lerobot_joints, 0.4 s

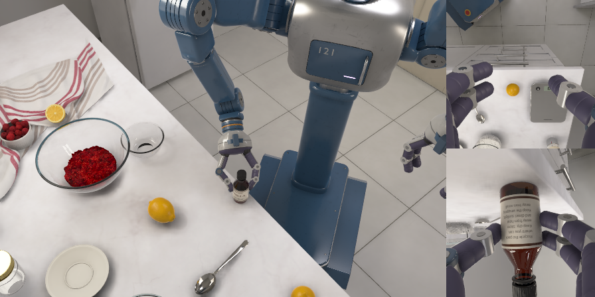R joints 124 20 141 -33 68 -113, 485 -162 950, 76 41 -50, -47 88 0, 34, tips 0 -26 145, 12 26 146, -12 26 146. L joints 161 0 84 0 -76 -126, 545 225 1241, -1 -1 -100, 59 81 -2, 58, tips 0 38 146, 12 -37 146, -12 -37 146. Torso joints 771. Camera 1126 28 1887, -61 -23 -76, -34 94 0
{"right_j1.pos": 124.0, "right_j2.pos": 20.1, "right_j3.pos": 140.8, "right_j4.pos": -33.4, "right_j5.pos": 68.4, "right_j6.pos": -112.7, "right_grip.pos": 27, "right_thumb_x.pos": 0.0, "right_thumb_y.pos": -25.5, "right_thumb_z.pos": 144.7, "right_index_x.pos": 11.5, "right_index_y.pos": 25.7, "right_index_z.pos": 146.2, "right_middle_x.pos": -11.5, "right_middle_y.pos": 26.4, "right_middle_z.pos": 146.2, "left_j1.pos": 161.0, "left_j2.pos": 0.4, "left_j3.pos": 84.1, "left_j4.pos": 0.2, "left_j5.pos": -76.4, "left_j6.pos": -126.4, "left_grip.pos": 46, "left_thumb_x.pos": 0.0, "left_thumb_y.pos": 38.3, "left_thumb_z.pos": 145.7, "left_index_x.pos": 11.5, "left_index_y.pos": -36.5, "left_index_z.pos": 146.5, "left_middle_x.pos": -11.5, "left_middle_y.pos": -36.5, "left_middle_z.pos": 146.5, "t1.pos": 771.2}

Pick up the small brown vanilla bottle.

{"right_j1.pos": 129.1, "right_j2.pos": 16.9, "right_j3.pos": 140.6, "right_j4.pos": -32.7, "right_j5.pos": 63.2, "right_j6.pos": -110.4, "right_grip.pos": 15, "right_thumb_x.pos": 0.0, "right_thumb_y.pos": -0.3, "right_thumb_z.pos": 134.7, "right_index_x.pos": 11.5, "right_index_y.pos": 4.7, "right_index_z.pos": 139.2, "right_middle_x.pos": -11.5, "right_middle_y.pos": 4.4, "right_middle_z.pos": 139.3, "left_j1.pos": 159.3, "left_j2.pos": -1.0, "left_j3.pos": 83.2, "left_j4.pos": 3.2, "left_j5.pos": -75.3, "left_j6.pos": -128.1, "left_grip.pos": 46, "left_thumb_x.pos": 0.0, "left_thumb_y.pos": 37.9, "left_thumb_z.pos": 145.5, "left_index_x.pos": 11.5, "left_index_y.pos": -37.0, "left_index_z.pos": 146.3, "left_middle_x.pos": -11.5, "left_middle_y.pos": -37.0, "left_middle_z.pos": 146.3, "t1.pos": 771.3}
